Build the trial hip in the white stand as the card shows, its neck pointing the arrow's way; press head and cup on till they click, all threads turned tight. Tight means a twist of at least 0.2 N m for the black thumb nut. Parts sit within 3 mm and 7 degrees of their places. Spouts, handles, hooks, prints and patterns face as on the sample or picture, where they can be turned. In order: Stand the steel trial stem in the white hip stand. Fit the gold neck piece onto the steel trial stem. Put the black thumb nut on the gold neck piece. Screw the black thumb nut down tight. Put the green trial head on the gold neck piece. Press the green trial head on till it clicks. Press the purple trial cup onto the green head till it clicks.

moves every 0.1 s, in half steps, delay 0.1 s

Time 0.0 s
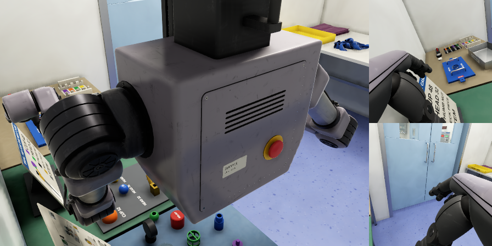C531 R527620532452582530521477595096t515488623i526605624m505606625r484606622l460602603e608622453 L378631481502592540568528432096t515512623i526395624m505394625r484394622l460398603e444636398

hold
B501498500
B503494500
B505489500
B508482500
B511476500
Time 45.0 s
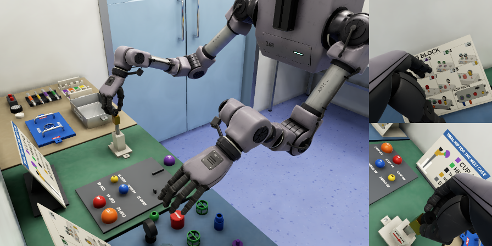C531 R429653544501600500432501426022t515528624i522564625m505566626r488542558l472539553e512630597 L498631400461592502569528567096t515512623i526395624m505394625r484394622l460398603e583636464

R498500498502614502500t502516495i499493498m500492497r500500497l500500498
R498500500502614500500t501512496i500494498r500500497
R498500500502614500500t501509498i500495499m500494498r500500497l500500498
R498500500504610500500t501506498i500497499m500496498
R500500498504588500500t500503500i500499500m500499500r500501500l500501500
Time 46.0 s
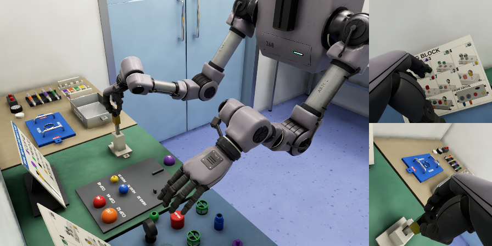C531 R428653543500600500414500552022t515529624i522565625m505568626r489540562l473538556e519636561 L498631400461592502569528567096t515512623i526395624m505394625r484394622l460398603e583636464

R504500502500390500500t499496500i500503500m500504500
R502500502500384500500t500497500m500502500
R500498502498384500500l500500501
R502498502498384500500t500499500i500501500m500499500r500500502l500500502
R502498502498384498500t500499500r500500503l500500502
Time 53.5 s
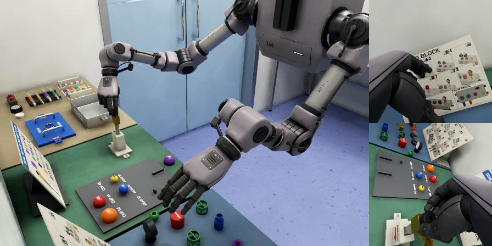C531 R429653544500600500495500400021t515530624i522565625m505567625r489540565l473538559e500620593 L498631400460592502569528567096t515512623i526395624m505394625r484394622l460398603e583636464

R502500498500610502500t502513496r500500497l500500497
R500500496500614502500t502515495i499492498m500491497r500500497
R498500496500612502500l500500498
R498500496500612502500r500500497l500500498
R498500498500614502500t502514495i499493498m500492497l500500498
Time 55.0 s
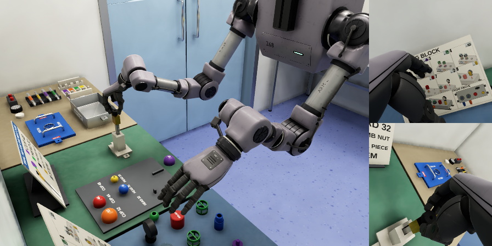C531 R429654543500600500404500529024t515529624i522567625m505569625r489540559l473537554e520638565 L498631400461592502569528567096t515512623i526395624m505394625r484394622l460398603e583636464

R502498502498388500500r500500501
R502498500498386500500t500498500m500499500r500500503l500500502
R502500502498386498500t500498500i500501500r500500505l500500504
R502500502498386498500r500500505l500500504
R500496502496386498500r500500504l500500503
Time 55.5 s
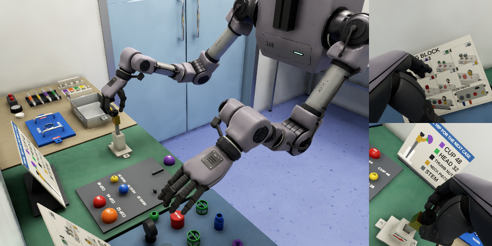C531 R429654544500600502426501433029t515525624i522569625m505569625r489540563l473537557e515633593 L498631400461592502569528567096t515512623i526395624m505394625r484394622l460398603e582636464

R498496502496386498500
R498496502496390500500i500499500m500499500l500500501
R500498500498414500500t500504500i500496500m500495500r500500501
R500498500498442498500i500496500
R500500500500488498500i500496500m500496500
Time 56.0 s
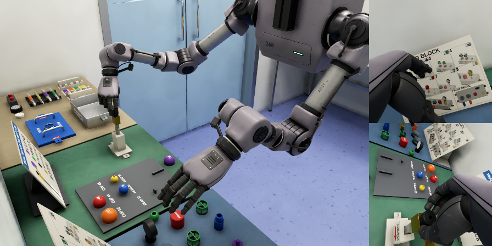C531 R429654544499600500508500400025t515527624i522567625m505566625r489540566l473537559e500621593 L498631400460592502568528567096t515512623i526395624m505394625r484394622l460398603e583636464

R500500500500530500500t501504499m500497499
R502502500500572500500t502519494i499491497m500491496r500501498l500501498
R502502500500600500500t503531488i499486495m500485493r500500497l500500497
R502500498500612500500t503528489i499486495r500500497
R500500496500614500500m500484494r500500497l500500498
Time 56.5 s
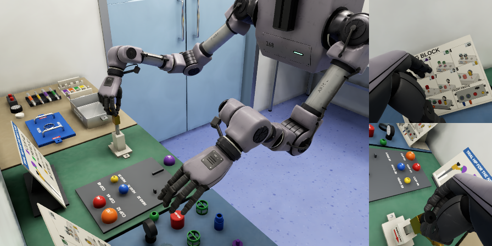C531 R429654544500600501458501409018t515531623i522563625m505565625r489540564l473538557e506624598 L498631400461592502569528567096t515512623i526395624m505394625r484394622l460398603e583636464

R498500496500614502500t503524491i499488496m500485494r500500497l500500498
R498500498500612502500t503521493i499490497m500488495r500500497l500500498
R498500498500614502500t502517495i499492498m500489496r500500497l500500498
R498500498502616500500t502514495i499493498m500491496r500501497l500501498
R500500498502614500500t501512496i500494498m500492497r500501497l500501498
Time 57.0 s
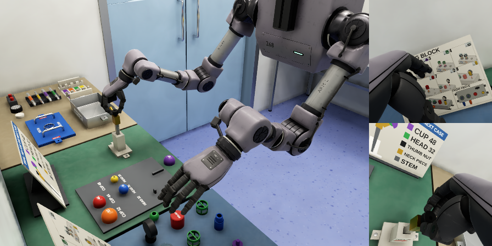C531 R429654543500600499400500490019t515530624i522563625m505565625r489540559l473538554e519637583 L498631400461592502569528567096t515512623i526395624m505394625r484394622l460398603e582636464

R500500498502608500500t501508498i500496499m500494498r500500499
R500500498504586500500t500503500i500499500m500498500r500499501l500499500
R500500498504556500500t500501500i500501500m500501500l500499501
R500500500502512500500t500501500
R502500502502470500500t501500500i500501500l500500501
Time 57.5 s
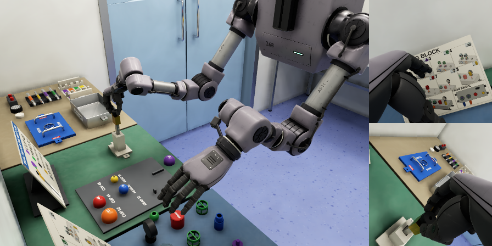C531 R428654543500600500420500560022t514529624i522565625m505567626r489540558l473538553e518636559 L498631400460592502568528567096t515512623i526395624m505394625r484394622l460398603e582636464

R502502502500428498500t501499500m500500499
R502502502500402498500t500497500i500503500m500503500
R502500502500390500500t499496500m500504500
R502498502498386500500m500503500
R502498502498386500500m500501500r500500502l500500501
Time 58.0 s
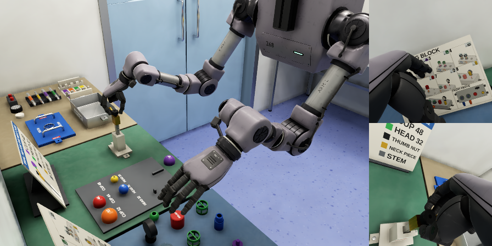C531 R429654543500600501401500488029t515525624i522568625m505570625r489540559l473538554e520638576 L498631400461592502569528567096t515512623i526395624m505394625r484394622l460398603e583636464

R502498502498386500500i500501500r500500504l500500503
R502498500498388498500r500500505l500500504
R500498502498386498500r500500504
R498496504496386498500r500500503l500500502
R498496502496390498500t500501500i500499500m500498500r500500502l500500502
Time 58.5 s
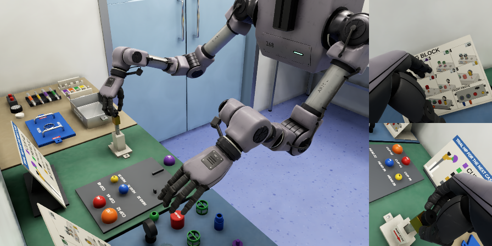C531 R429654544500600502460502409030t515524624i522569625m505570625r489540564l473538558e510627598 L498631400460592502569528567096t515512623i526395624m505394625r484394622l460398603e583636464

R498496500496412500500t500504500i500496500m500495500
R500498498498442500500m500495500r500500501
R502500500500470498500t500504500i500496500m500496500
Rt501504499i500499499m500498499
Rt502516495i499493498m500493497r500500498l500500498
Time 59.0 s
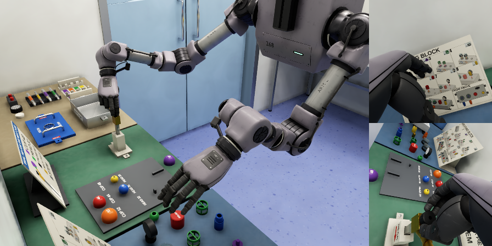C531 R429654544500600500517500401023t515528624i522565625m505566625r489540566l473538560e498619590 L498631400460592502569528567096t515512623i526395624m505394625r484394622l460398603e583636464

Rt503527490i499488496m500488494r500500497
Rt503527489i499486496m500486494r500500497l500500497
Rt502526490m500486494r500500497
Rt502524491r500500497l500500498
R500498500500514500500t502523492i499488496m500487495r500500497l500500498
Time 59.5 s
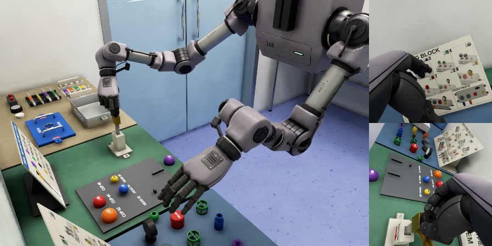C531 R429654544500600500516500401019t515531623i522564625m505565625r489540562l473538556e498619589 L498631400461592502569528567096t515512623i526395624m505394625r484394622l460398603e582636464

R500498500500534500500t502520493i499490497m500489496r500500497l500500498
R500500500500564500500t502517495i499492498m500491497r500501497l500500498
R500500500500592500500t502515495i499493498m500492497l500501498
R502500498500608502500t502513496i500494498r500501498l500501498
R502500496500614502500t502512496m500492497r500501499l500501498
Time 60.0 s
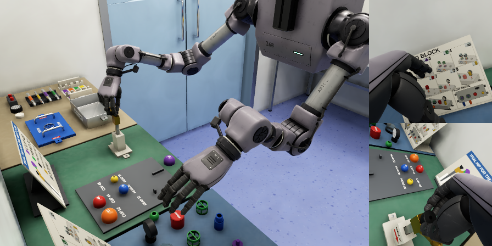C531 R429654544501600500463501407019t514531623i522564625m505565625r488541558l473538553e505624598 L498631400460592502569528567096t515512623i526395624m505394625r484394622l460398603e583636464

R500500496500612502500t502511497r500501499
R498500498500614500500t502513497r500501499l500501499
R498500498500616500500t502515495i499493498m500491496r500501499
R498500498502614500500t502516495l500501499
R498500498504614500500m500491497
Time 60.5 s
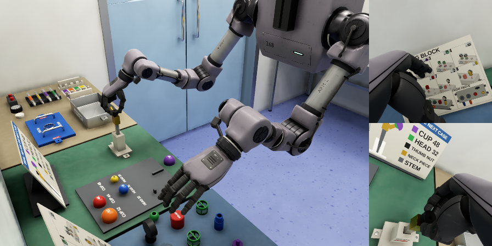C531 R429654543500600498401500484019t515530624i522564625m505565625r488543556l472540551e519637585 L498631400461592502569528567096t515512623i526395624m505394625r484394622l460398603e582636464

R498500498504614500500t502514496m500492497
R500500498504594500500t501506499i500497500m500496499
R500500500504568500500t500499500i500501500m500500499
R500500500502526500500m500501500l500500501
R502500500502482498500
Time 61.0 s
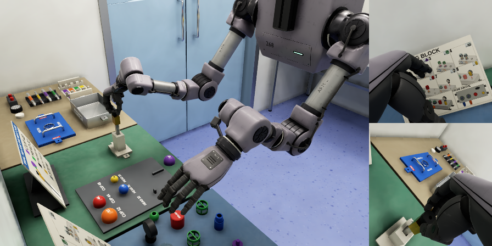C531 R428654543499600500420500560022t515529624i522565625m505566625r488543556l472540550e519636559 L498631400460592502568528567096t515512623i526395624m505394625r484394622l460398603e582636464

R502500502502440498500t500500499i500501500m500501500
R502500502500408500500t500498500i500502500m500502500
R502500502500390500500t500497500i500503500m500502500
R504500502500386500500t500498500i500502500
R502500502498384500500t500498500r500499502l500499501
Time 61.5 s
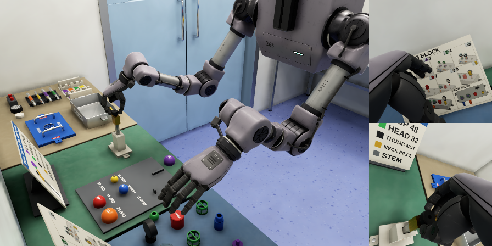C531 R429654543500600501400500495027t515526624i522568625m505569625r488543556l472540551e520639574 L498631400461592502569528567096t515512623i526395624m505394625r484394622l460398603e583636464

R502500502498384498500r500499505l500499504
R502498502498384498500i500501500m500501500r500497506l500499504
R500498502498386498500t500499500r500498506l500499505
R500498502496386498500r500499505l500499504
R500496502496388498500t500499501r500500504l500499504
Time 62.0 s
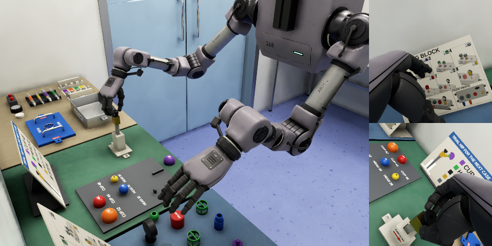C531 R429654544500600502454502411030t515525624i522569625m505570625r489540563l473538557e510628598 L498631400460592502569528567096t515512623i526395624m505394625r484394622l460398603e583636464

R498496502496406500500t500503501i500497501m500496500
R498498500498430500500m500495500
R502500498500474498500t501505500i500496500m500495500
R502498498500518498500t501507499i500496499m500497499l500500499
R502502502500560500500t502515496i499492498m500494498r500500497l500500497
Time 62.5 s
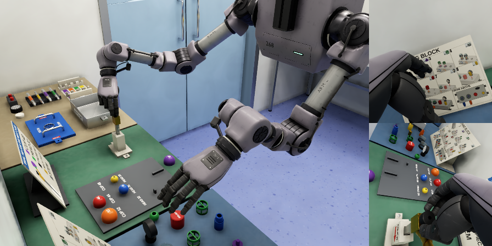C531 R429654544500600500510500400023t515528625i522566625m505565625r489540566l473538560e499619591 L498631400460592502569528567096t515512623i526395624m505394625r484394622l460398603e583636464

R500502500500594500500t502516495m500493497
R502502498500610500500t502515496i499492498m500491497r500500497l500500497
R502500496500614500500t502515496r500500497l500500498
R502500496500614502500t502514496r500500497l500500498
R500500496500616502500t502512497i499493498m500494498r500500497l500500498
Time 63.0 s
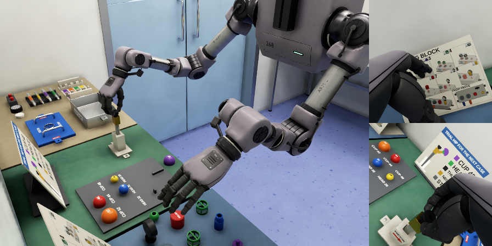C531 R429654544501600501430501429019t514531624i522565625m505565625r489540561l473538556e511629598 L498631400461592502569528567096t515512623i526395624m505394625r484394622l460398603e583636464

R500500498500614502500t502509497i500495498m500495498r500501497l500500498
R498500498500614502500t501507498i500496499m500496499r500501497l500501498
R498500498502614500500t501506498l500501498
R498500498502614500500t501507498r500501499
R500500498502598500500t501503499i500498499m500498499
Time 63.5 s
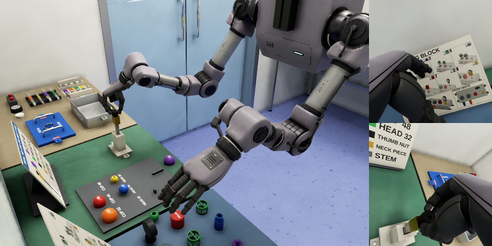C531 R429654543500600499403501525020t515530624i522565625m505565625r488541557l473539552e520638572 L498631400461592502569528567096t515512623i526395624m505394625r484394622l460398603e582636464

R500500498504566500500t500501500i500501500m500501500r500500501l500499501
R500500500504526500500t501500500r500499501
R502500500502482500500t500499500i500501500m500501500
R502500502500440500500i500501500m500501500
R502500502500408500500t500498500i500502500m500502500
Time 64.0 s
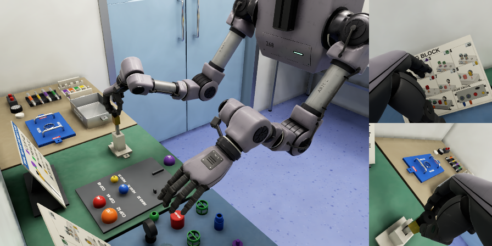C531 R429654543500600500413500550024t515528624i522566625m505567625r488541558l473538553e519636560 L498631400460592502569528567096t515512623i526395624m505394625r484394622l460398603e583636464

R502500502500392500500t500497500i500503500m500503500
R502500502500386500500
R502498500498386498500t500498500r500500503l500500503
R502498500498386498500r500499505l500500504
R502498502498386500500t500499500r500499506l500500504
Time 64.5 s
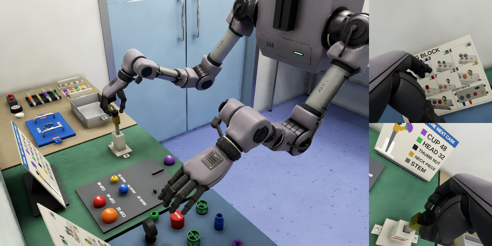C531 R429654543500600501411501455030t515525624i522569625m505570625r489540560l473538555e518636586 L498631400461592502569528567096t515512623i526395624m505394625r484394622l460398603e583636464

R500498504496386498500l500500503
R500498502496386498500r500500503l500500502
R498496502498388498500m500499500l500500502
R498496500498404500500t500504500i500496500m500495500l500500501
R500496498496432498500m500495500
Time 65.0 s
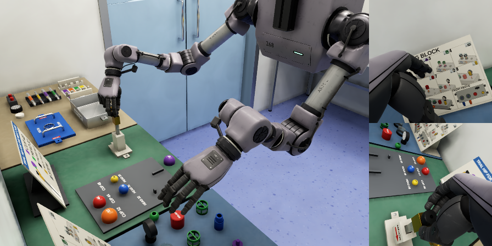C531 R429654544500600501492501400030t515524624i522569625m505569625r489540566l473538559e504623596 L498631400460592502568528567096t515512623i526395624m505394625r484394622l460398603e582636464

R502500500498476498500t500504500i500495500m500496500
R500500500500518500500t501504499i500498500m500498499
R500502502502560500500t502515496i500494498m500493497r500501498l500500498
R502502500500592500500r500500497
R502502498500610500500t502515496i500494498m500492497r500500497l500500497
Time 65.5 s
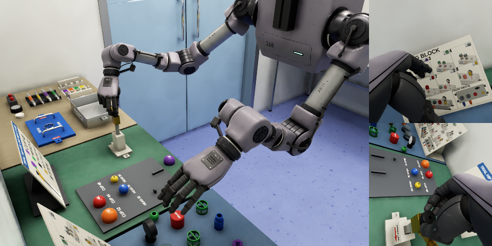C531 R429654544500600501483501401020t515530624i522565625m505565625r489540565l473538558e502622595 L498631400460592502569528567096t515512623i526395624m505394625r484394622l460398603e583636464

R502500496500614500500t502515495i499493498m500491496r500500497
R502500496498614502500t502516495i499492498m500490496r500500497l500500498
R500500496500614502500t502517494i499491497r500500497l500500498
R498500498500614502500t502518494i499490497m500488496r500501497l500500498
R498500498500614500500t502517495r500501497l500501498
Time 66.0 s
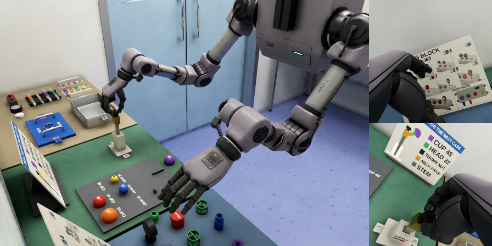C531 R429654544501600500407500464019t514531623i522564625m505565625r489540560l473538555e517635591 L498631400461592502569528567096t515512623i526395624m505394625r484394622l460398603e582636464

R500500498502614500500
R498500498504612500500t502515495i499492498m500490496r500501498l500500498
R500500498504596500500t501507498i500497499m500496498r500501500l500499500
R500500498502570500500t500501500i500501500m500501500r500500501
R500500500502540500500t500500499l500500501
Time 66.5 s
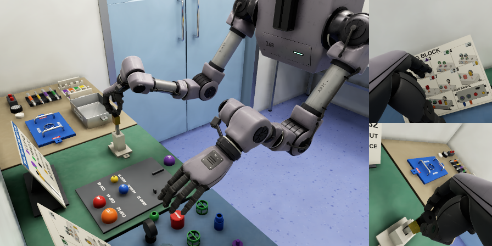C531 R428654543500600499416500554020t514530624i522564625m505565625r488542557l473538553e519637562 L498631400460592502568528567096t515512623i526395624m505394625r484394622l460398603e582636464

Rt500499500i500501500m500501500r500499501
Ri500501500
R500500500500500500500t500499500i500502500m500502500
Rt500498500i500503500m500503500
R500500500500486500500m500502500
R502500500500466500500t501498500m500502500r500500503l500500502
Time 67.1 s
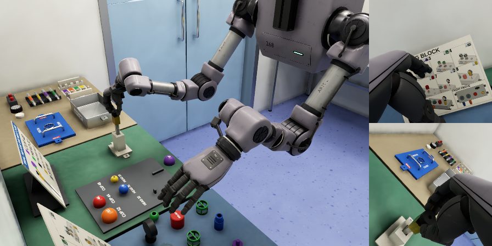C531 R428654543500600500423500563026t514527624i522568625m505568625r488541558l473538554e518635558 L498631400460592502569528567096t515512623i526395624m505394625r484394622l460398603e583636464

R502500502500438500500t501498501m500501500r500499505l500500504
R502500502500408500500r500499506l500500504
R502500502500392500500r500500504l500500503
R502498502498388500500t500499500l500500502
R502498502498388500500i500501501r500500501
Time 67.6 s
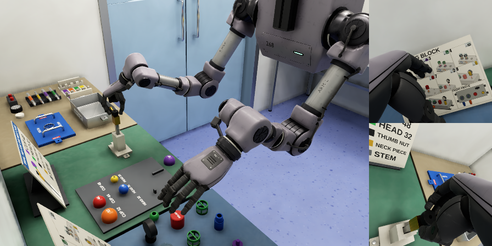C531 R429654543500600501400500504030t515525625i522569625m505570625r489540564l473538558e521639574 L498631400461592502569528567096t515512623i526395624m505394625r484394622l460398603e583636464

R502498502498388500500r500500501
R502498502498386498500
R500498502498388498500
R498498502496386498500
R498498504496386498500t500501500i500497500m500499500
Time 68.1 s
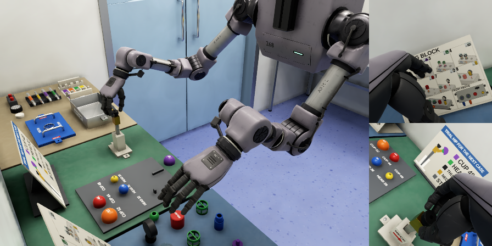C531 R429654544500600502445501417031t515524624i523570626m505570625r489540566l473538559e511628598 L498631400460592502569528567096t515512623i526395624m505394625r484394622l460398603e583636464

R498496502496404500500t500505500i499494500m500495500
R500496500498432500500m500495500
R502500498500476498500t500502499i500497499m500499499
R500500500500518498500t501510497i499493498m500495498r500500499l500500499
R500500502500560500500t501515496i499492498m500493498r500500497l500500497
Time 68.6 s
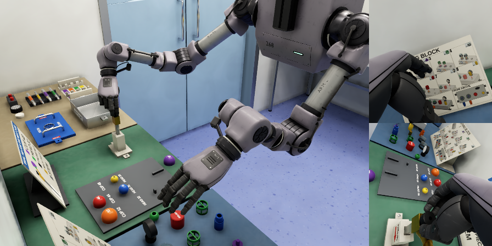C531 R429654544500600500511500401023t515527624i522565626m505566625r489540566l473538559e499620591 L498631400460592502568528567096t515512623i526395624m505394625r484394622l460398603e583636464

R500500500502592500500t502516496i499492498m500492498
R502500498500610500500t502518495i499490497m500491497r500500497l500500498
R500500496500612502500t502517495r500500497l500500498
R500500498500612502500t502515495i499491497l500500498
R498500498500614502500t502512496i499493497m500493497r500500497l500500498
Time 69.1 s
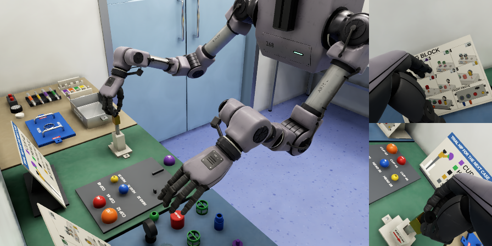C531 R429654544500600501437501422019t514530624i522563625m505566625r489540562l473538556e512629598 L498631400461592502569528567096t515512623i526395624m505394625r484394622l460398603e583636464

R498500498500612500500t502510498i500494499m500494498l500501498
R498500498500614500500t502509498i500495499r500501497l500501498
R498500498502614500500t502510498l500501498
R500500498504614500500t502508498m500495498
R500500498504594500500t501504499i500498499m500498499
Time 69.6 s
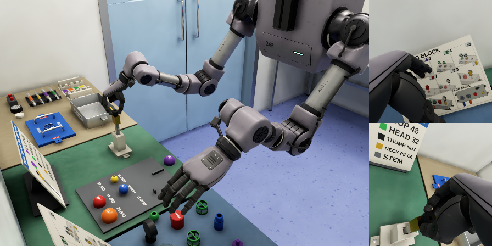C531 R428654544500600499401500515020t515530624i522563626m505566625r488541557l473539552e520638572 L498631400461592502569528567096t515512623i526395624m505394625r484394622l460398603e582636464

R500500498504568500500t499500500i500499500m500500499r500499501l500500501
R500500500502526500500t500499500i500501500m500501500
R502500500502482500500t500499500
R502502502500440500500i500501500m500501500
R502502502500408500500t500498500i500502500m500502500
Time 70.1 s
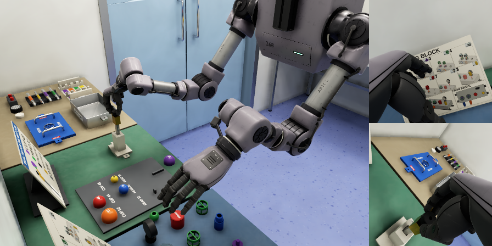C531 R428654543500600500416500554023t514528624i522565626m505567625r489540558l473539553e519636560 L498631400460592502569528567096t515512623i526395624m505394625r484394622l460398603e582636464

R502500502500392500500t500496500i500504500m500504500
R502498502500386500500m500503500
R502498502498386500500t500498500m500501500r500500501
R502498502498382498500i500502500r500500503l500499503
R502498502498386498500r500500505l500499504
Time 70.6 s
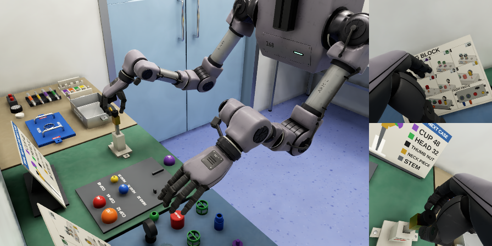C531 R429654543500600501407500464031t515524624i522569626m505571625r489540558l473539553e518636587 L498631400461592502569528567096t515512623i526395624m505394625r484394622l460398603e583636464

R500498500498386498500r500500505l500499504
R500498502498386498500r500500504l500500503
R498496502496386498500t501501500i500498500r500500503l500500503
R498496502496406500500t501504500i499495500m500496500
R500496500496430500500t500505500i499494500m500495500
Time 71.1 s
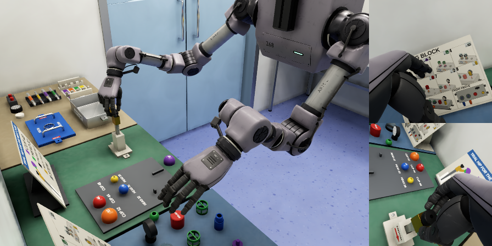C531 R429654544500600502483502402031t515524624i523570626m505570625r489540565l473538559e504623596 L498631400460592502569528567096t515512623i526395624m505394625r484394622l460398603e583636464

R502500500498474498500m500495500
R500500498500518498500t500505499i500496499m500498499
R500502500502560500500t501516495i499492497m500493497r500500498l500500498
R502500500502592500500t502523492i499489496m500490496r500500497
R502500498500608500500t503520494r500500497l500500497
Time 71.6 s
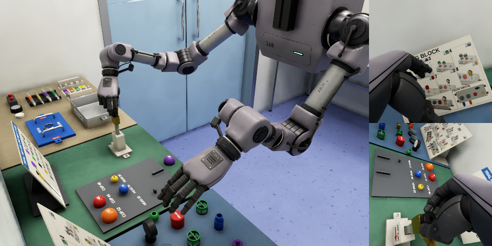C531 R429654544500600501491501400020t515530624i522563625m505566625r489540565l473538559e502622595 L498631400460592502569528567096t515512623i526395624m505394625r484394622l460398603e583636464

R500500496498614502500t503518494r500500497
R500500496500612502500t503516495i499491498r500500497l500500498
R498500498500612502500t502514496i499492498m500491497r500500497l500500498
R498500498500616502500t502512496i499493498m500493497r500500497l500500498
R498500498502616500500t501510497i500494498m500494498r500501497l500500498
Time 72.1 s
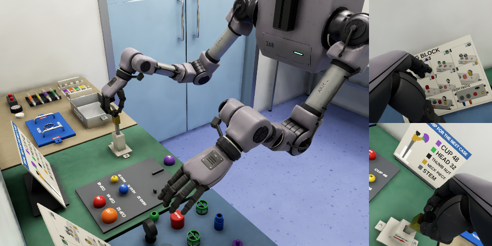C531 R429654543501600499411500454018t515531624i522562625m505565625r489540560l473538555e517635591 L498631400461592502569528567096t515512623i526395624m505394625r484394622l460398603e582636464

R498500498504612500500t501508498i500496499m500495499l500501498
R498500498504612500500t501507499
R500500498502594500500t500503499i500498499m500498499
R500500498502568500500t500500499i500499500m500500499r500499501l500499501
R502500500502538500500t500500499i500501500
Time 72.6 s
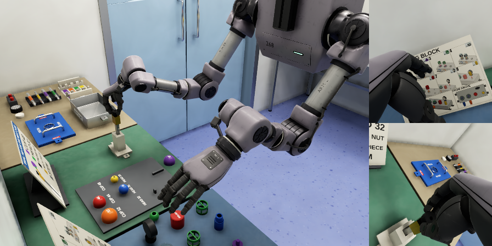C531 R428654543500600499413500549020t515530624i522563625m505566625r488541557l473539553e519637562 L498631400460592502568528567096t515512623i526395624m505394625r484394622l460398603e582636464

R502500500502516498500t501500500m500501500
Rt500499501i500501500
Rt500498501i500501500m500501500
Rt500497500i500503500m500503500
Ri500503499
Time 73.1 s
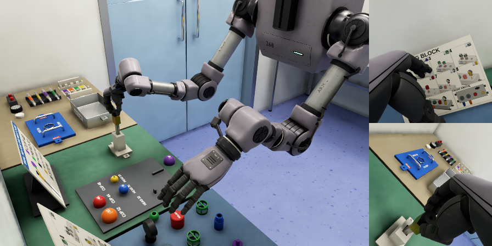C531 R428654543500600500423500564024t515528624i522565626m505568625r489540558l473538554e518635558 L498631400460592502569528567096t515512623i526395624m505394625r484394622l460398603e583636464

R500500500m500501499
R500500500500494500500t500499500i500502500m500499500r500500502l500500502
R500500500500476500500t500499500r500500504l500500503
R500500502500452500500t500498500r500500505l500500504
R502500502500422500500r500500505
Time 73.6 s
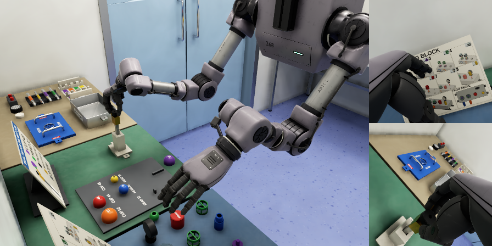C531 R428654543500600500419500558029t515526624i522569625m505570625r489540560l473538556e519636559 L498631400460592502569528567096t515512623i526395624m505394625r484394622l460398603e583636464

R502500502500400500500l500500502
R502500502500388500500r500500502
R502498502498386500500l500500501
R502498502498386500500
R502498502498388498500
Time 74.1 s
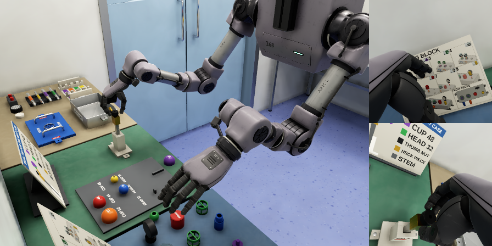C531 R429654543500600501404500473031t515524624i522569625m505569625r489540565l473538559e519637584 L498631400461592502569528567096t515512623i526395624m505394625r484394622l460398603e583636464

R500498502498386498500
R498498504496386498500
R498498504496388498500
R498496502496394498500t500501500i500498500m500498500
R498496500498418498500t500504500i500495500m500495500
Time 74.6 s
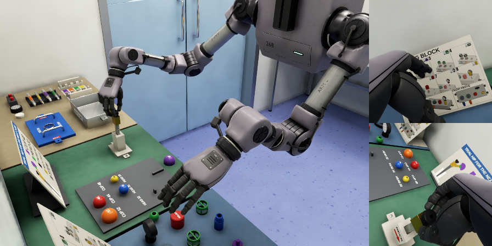C531 R429654544500600501473501404031t515524624i522569625m505569625r489540566l473538559e506624598 L498631400460592502569528567096t515512623i526395624m505394625r484394622l460398603e583636464

R500498500498452498500
R502500500500496500500i500497500
R502502500502540500500m500499500
R502502500502578500500t501509498i500495499m500495498r500500499l500500499
R500502498500602500500t502517496i499492498m500492497r500500497l500500497
